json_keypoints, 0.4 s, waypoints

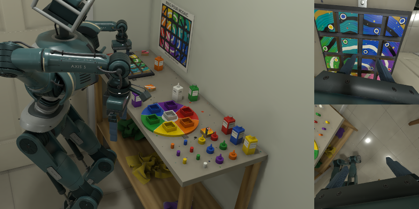R 361 -411 301, 0 0 -100, 0 -100 0, 110. L 132 561 66, 0 1 -100, -90 -44 0, 60. Base. Camera 566 -1245 923, -9 84 -53, 99 15 7
{"right": {"points": [360.5, -411.0, 420.8, 360.6, -346.0, 300.8, 360.6, -476.0, 300.7]}, "left": {"points": [132.5, 559.3, 185.6, 96.4, 543.5, 65.4, 168.2, 578.6, 65.8]}, "base": [0.0, 0.0, 0.000]}

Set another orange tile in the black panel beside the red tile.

{"right": {"points": [360.9, -411.0, 420.5, 360.9, -346.0, 300.5, 360.9, -476.0, 300.5]}, "left": {"points": [222.4, 479.2, 199.5, 182.6, 483.1, 79.5, 262.4, 477.4, 79.5]}, "base": [0.1, -0.1, 0.000]}
